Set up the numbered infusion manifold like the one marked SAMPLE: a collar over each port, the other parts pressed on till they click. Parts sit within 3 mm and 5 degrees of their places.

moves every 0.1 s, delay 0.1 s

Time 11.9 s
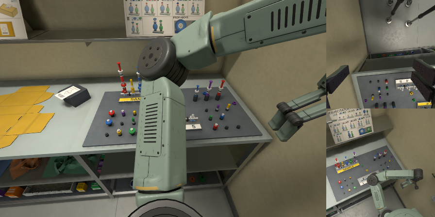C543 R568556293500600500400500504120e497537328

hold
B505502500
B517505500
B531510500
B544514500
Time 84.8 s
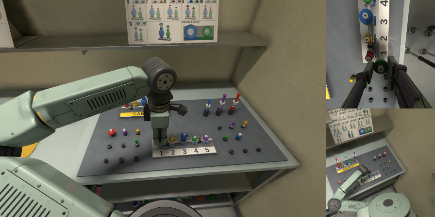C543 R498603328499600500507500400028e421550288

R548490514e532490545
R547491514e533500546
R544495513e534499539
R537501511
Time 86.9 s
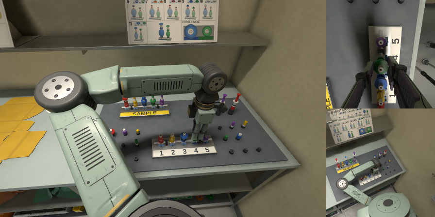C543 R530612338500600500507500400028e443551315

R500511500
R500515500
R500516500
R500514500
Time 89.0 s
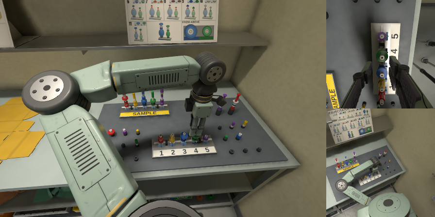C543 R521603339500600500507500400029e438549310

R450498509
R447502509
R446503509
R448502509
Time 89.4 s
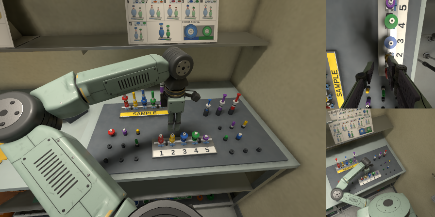C543 R501603343501600500507500400029e424555296

R448502510
R447503510
R447503509
R448503509e489495470
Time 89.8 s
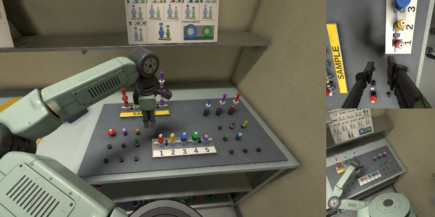C543 R477604347501600500507500400029e416561283

R448506509e492492472
R449511509
R458518508
R472523506
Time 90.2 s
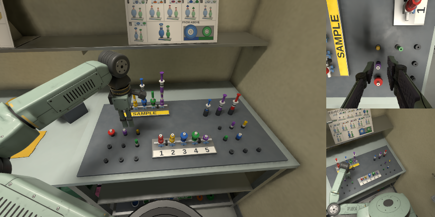C543 R456609351501600500507500400029e412562273

R483523503
R493517501
R499510500
R501506500
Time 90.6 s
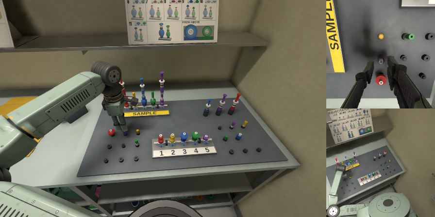C543 R452617352500600500507500400029e411566272

R500503500
hold
hold
hold
R500511500
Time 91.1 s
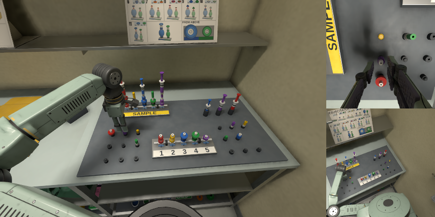C543 R452618352500600500507500400029e410566272

R500521500500500500496
R500521500
R500513500
R501506500
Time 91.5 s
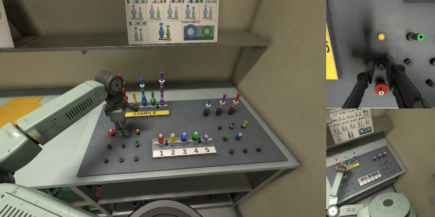C543 R452625352500600500507500400025e410570272

hold
R500500500
R500500500500500500483
hold
hold
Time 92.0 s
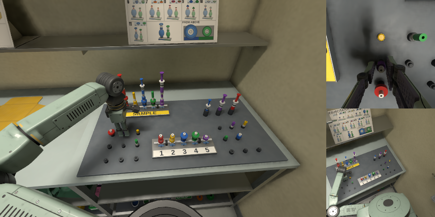C543 R452626352500600500507500400021e410570272

hold
hold
hold
hold
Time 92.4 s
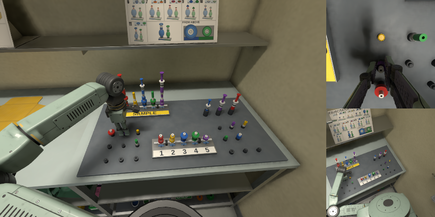C543 R452626352500600500507500400017e410570272

hold
R500499500
R500490500
R501480500
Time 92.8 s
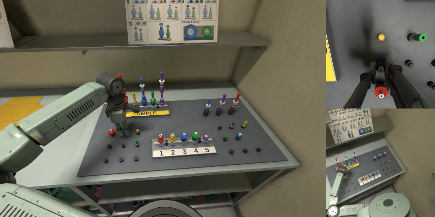C543 R452624352500600500507500400016e410569272

R507472499
R517468498
R532472495
R543479493
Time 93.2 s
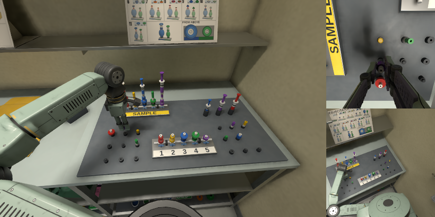C543 R457613351500600500507500400016e412562275

R549486493
R551491493
R552493493
R553493493
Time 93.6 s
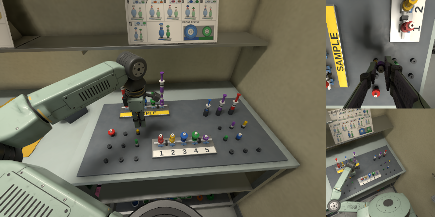C543 R481607347500600500507500400016e418556285

R553493493
R553493493
R552493493
R553493492
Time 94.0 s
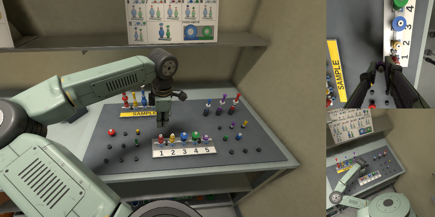C543 R502604345500600500507500400016e427550298

R552493492e529501537
R552494493e532504538
R551496494e535496532
R549497493e537493527
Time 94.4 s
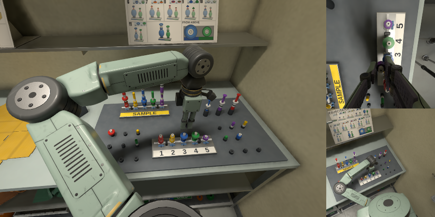C543 R524601341500600500507500400016e442548313

R542502494e532507528
R531508496e523514523
R519511498e514510514
R509511499e506506506
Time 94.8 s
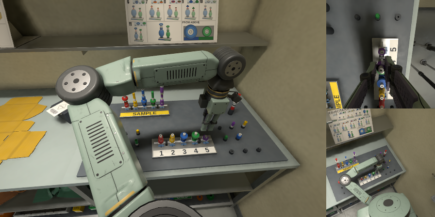C543 R541604339500600500507500400016e453551323

R502507500
R500504500
hold
hold
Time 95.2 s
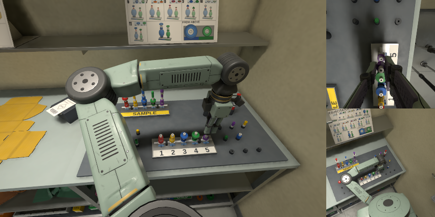C543 R542605339500600500507500400016e453552323

hold
R500508499
R500516499
R500515500
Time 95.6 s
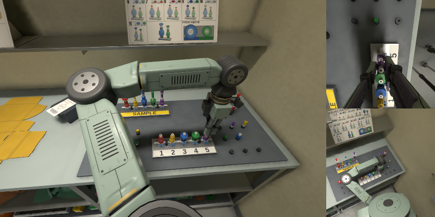C543 R542610338500600500507500400016e453554323

R500510500
R500507500
R500507500
R500509500
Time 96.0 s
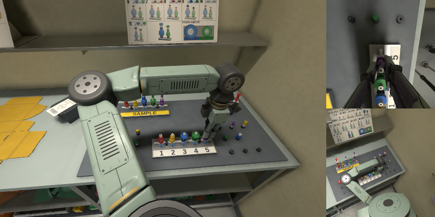C543 R542613338500600500507500400016e453555324

R500512500
R500514500
R500515500
R500515500
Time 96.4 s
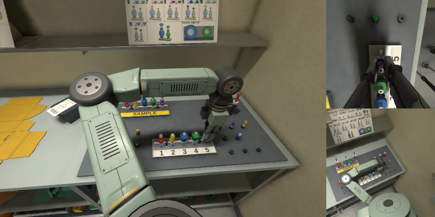C543 R542615339500600501507501400016e453556325

R500513500
R500507500
R500501500
R500499500
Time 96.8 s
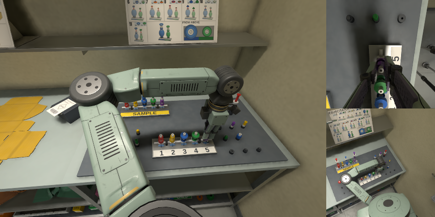C543 R542614338500600500507500400016e453556324

hold
hold
R500499500500500500511
hold
hold
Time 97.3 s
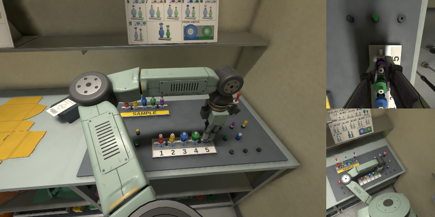C543 R542614339500600500507500400022e453556324

hold
hold
hold
R500494500
R500482500
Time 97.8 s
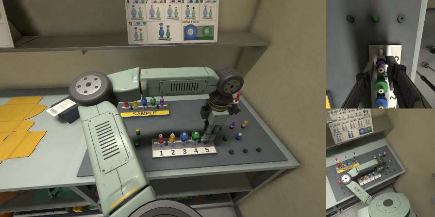C543 R542614338500600500507500400027e453555324

R494475500500500500512
R483476502
R469483504
R456492505
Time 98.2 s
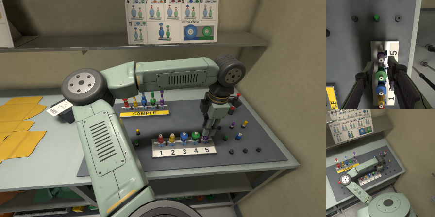C543 R537604339500600500507500400035e447552319

R447497506
R446500506
R446502506
R445502506
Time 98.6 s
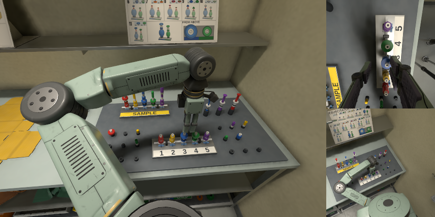C543 R515603342501600500507500400039e430557306

R445502505e471505462
R444502506e475497459
R446501506e479501463
R447501506e482504466
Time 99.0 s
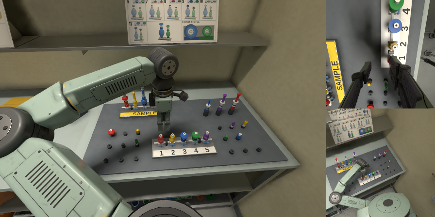C543 R488604345501600500507500400039e418559289

R445502506e487494464
R446502506e489494466
R446501506
R445502506
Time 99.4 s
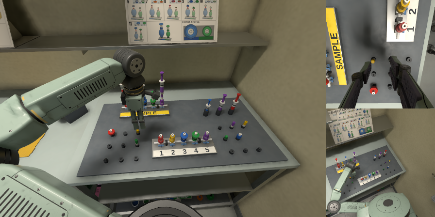C543 R464604347501600500507500400039e413559275

R445505506
R449509506e494507482
R457516505e498496485
R470523504e498498488
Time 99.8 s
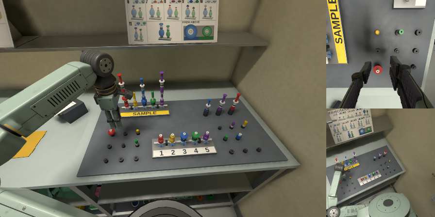C543 R444607350501600500507500400039e410561266

R482523502e498504494
R492518501e498507498
R498510501
R500506500
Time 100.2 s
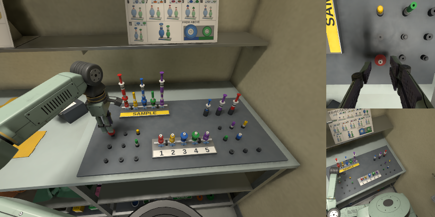C543 R437616350500600500507500400039e409564265

R500503500
hold
hold
R501510500
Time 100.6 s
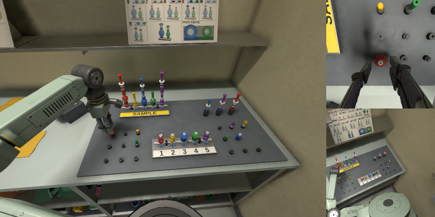C543 R437617350500600500507500400039e409564265

R501520501500500500496
R500520500
R500513500
hold
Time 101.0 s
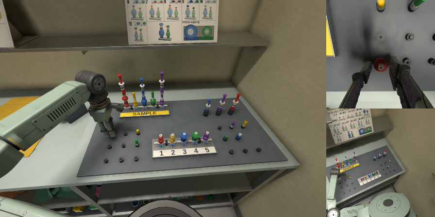C543 R437624350500600500507500400035e409568265

R500502500
R500500500500500500482
hold
hold
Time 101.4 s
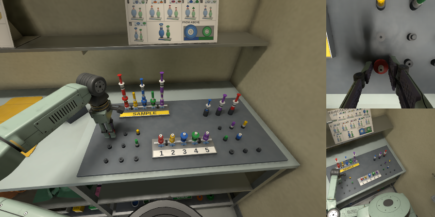C543 R437625350500600500507500400030e409568265

hold
hold
hold
R500499500
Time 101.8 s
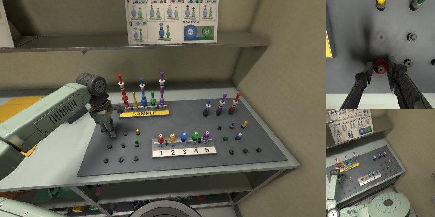C543 R437625350500600500507500400029e409568265

R500490500
R502481499
R513478496
R526478493
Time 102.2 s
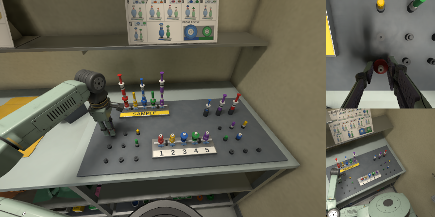C543 R438619350500600500507500400028e409564265

R538478490
R545479488
R548479488
R548480488
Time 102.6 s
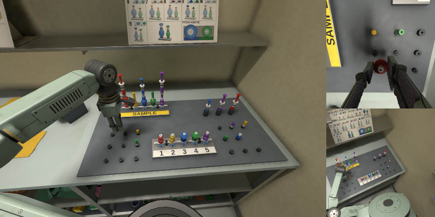C543 R455610345499600500507500400028e412557268

R548480487
R549480487
R548481488
R547481488
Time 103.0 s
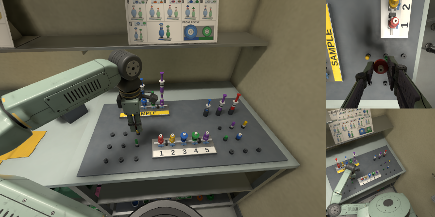C543 R478600339499600500507500400028e416549275

R541485489
R533490491e510494518
R523497494e505505518
R513502497e501511514
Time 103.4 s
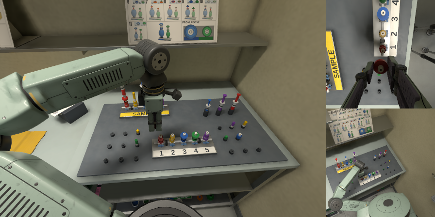C543 R492595335500600500507500400028e420546283

R505504499
R502503500
hold
hold
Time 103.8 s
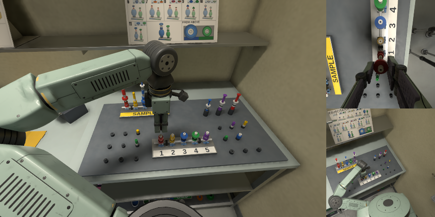C543 R494597335500600500507500400028e421548284

hold
R499511500
R499520500
R500519500
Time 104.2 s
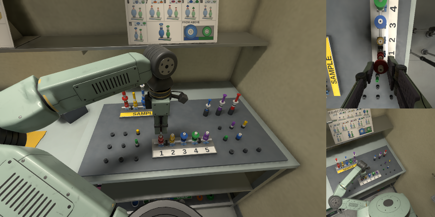C543 R494601335500600500507500400028e420550285

R500514500
R500509500
R500507500
R500508500
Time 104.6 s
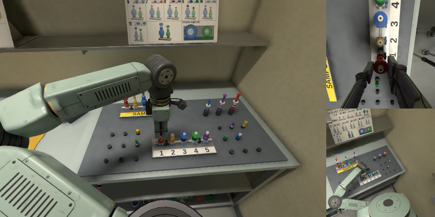C543 R494606335500600500507500400028e419552285

R500511500
R500512500
R500515500
R500515500
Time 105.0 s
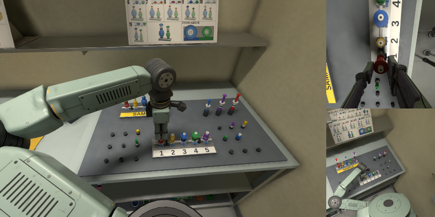C543 R494608336500600501507501400028e419553286

R500514500
R500507500
R500501500
R500499500
hold
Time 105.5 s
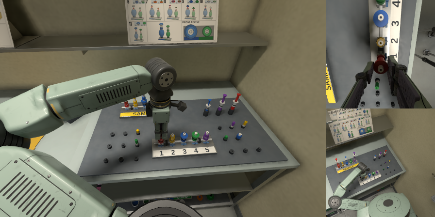C543 R494607335500600500507500400028e419552285

hold
R500499500500500500510
hold
hold
hold
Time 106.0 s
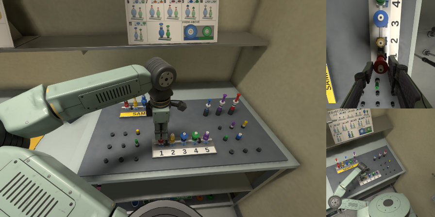C543 R494607335500600500507500400038e419552285

R500494500
R500483500
R505478501500500500483
R515481504
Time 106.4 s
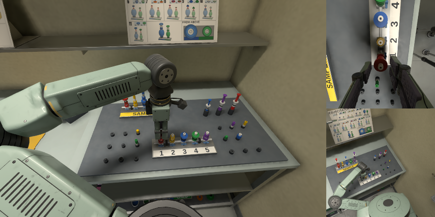C543 R495601335500600500507500400038e420550286

R528488508
R541497511e525496539
R549503513e530505548
R552507514e534503546
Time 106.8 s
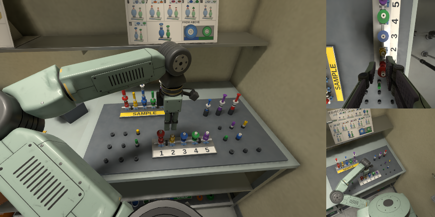C543 R508598339500600500507500400022e431548301

R551508514e537500541
R550508514e538510542
R551509514e541513540
R551510514e542506532
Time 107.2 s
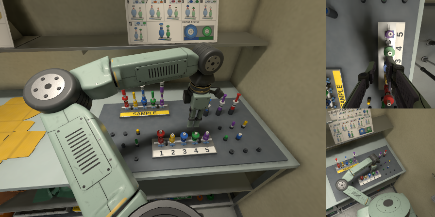C543 R531602345499600499507499400022e448550319

R551509513e545501527
R550508513e545501523
R550508514
R551508515
